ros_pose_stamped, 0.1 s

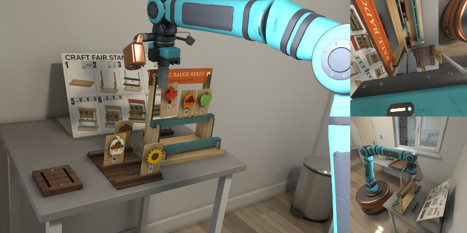R 718 320 244, 4 -10 -99, -93 -37 0, 1. Camera -310 552 518, 91 -25 -33, -22 -97 13
pose: {position: {x: 0.7180, y: 0.3204, z: 0.2443}, orientation: {x: 0.826, y: -0.561, z: 0.042, w: 0.029}}
gripper: {position: 0.0008}

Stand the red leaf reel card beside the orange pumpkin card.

pose: {position: {x: 0.7197, y: 0.3201, z: 0.2406}, orientation: {x: 0.826, y: -0.561, z: 0.044, w: 0.032}}
gripper: {position: 0.0000}
